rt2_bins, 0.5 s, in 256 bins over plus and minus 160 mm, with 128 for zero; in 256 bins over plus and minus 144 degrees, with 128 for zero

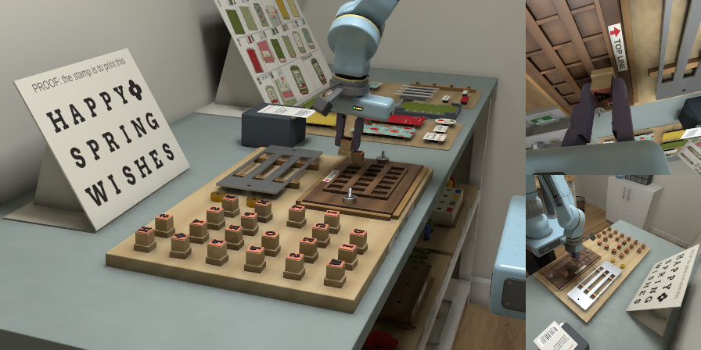R 475 -49 924, 9 -8 -99, 100 0 9, 19. Camera 135 1246 1287, 34 -89 -31, -93 -36 2

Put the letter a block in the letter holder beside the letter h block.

0 125 98 104 127 127 128 201
